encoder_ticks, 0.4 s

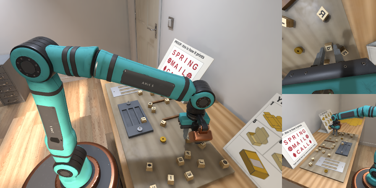R joints 8 3 106 0 71 85, 664 -83 871, 0 0 -100, 100 -5 0, 29. Camera 424 -503 1419, 6 81 -58, 100 -9 -2
2138,2078,3257,2049,2855,3012,29

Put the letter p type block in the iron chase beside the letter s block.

2138,2080,3265,2049,2845,3012,29
